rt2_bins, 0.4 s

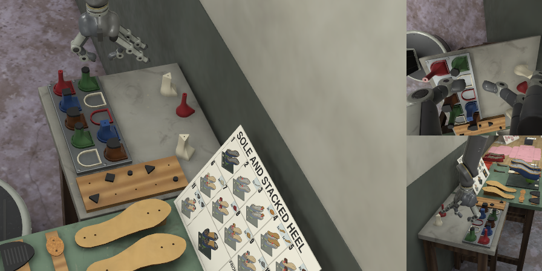R 550 103 127, 7 0 -100, 100 -5 7, 32, tips 0 -29 158, 30 123 159, 0 27 160, -30 124 158. Base. Camera 401 -1342 1437, 22 64 -74, 97 -20 12

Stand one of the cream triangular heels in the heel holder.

0 128 128 128 128 128 128 72 128 88 145 128 111 140 128 169 144 128 111 140 128 128 128
